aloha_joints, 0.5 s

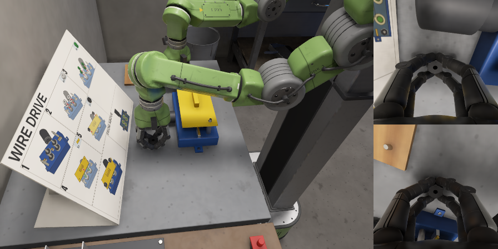R joints -15 -33 64 66 139 120 -51, 404 -113 21, 0 0 -100, -91 -42 0, 0, tips 19 -8 147, 18 8 147, -18 10 147, -18 -10 147. L joints -6 -2 32 72 134 129 145, 496 155 21, 0 0 -100, -100 -9 0, 0, tips 19 6 146, 18 -7 146, -18 -9 146, -18 5 146. Torso joints 811. Base. Camera 498 650 635, -13 -66 -74, -99 13 6
[-0.100, -0.029, 0.557, 1.262, 2.342, 2.243, 2.527, 0.00, 0.019, 0.006, 0.146, 0.018, -0.007, 0.146, -0.018, -0.009, 0.146, -0.018, 0.005, 0.146, -0.259, -0.581, 1.125, 1.150, 2.425, 2.089, -0.887, 0.00, 0.019, -0.008, 0.147, 0.018, 0.008, 0.147, -0.018, 0.010, 0.147, -0.018, -0.010, 0.147, 0.811, 0.000, 0.000, 0.000]

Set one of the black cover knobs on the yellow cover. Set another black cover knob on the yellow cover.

[-0.106, -0.192, 0.928, 1.276, 1.995, 2.695, 2.245, 0.00, 0.018, -0.007, 0.140, 0.018, 0.010, 0.138, -0.018, 0.010, 0.137, -0.018, -0.012, 0.137, -0.266, -0.693, 1.408, 1.136, 2.265, 2.346, -1.256, 0.00, 0.018, 0.004, 0.140, 0.018, -0.012, 0.138, -0.018, -0.010, 0.138, -0.018, 0.008, 0.138, 0.811, 0.000, 0.000, 0.000]
